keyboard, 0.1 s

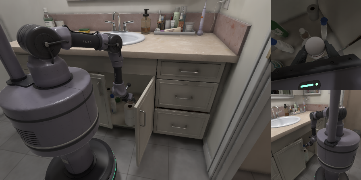R -59 736 981, 25 76 59, 92 0 -39, 56. Camera 1043, -2 55 84, 100 3 0

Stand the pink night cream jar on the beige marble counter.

> d5 r21 s11 q1 x9
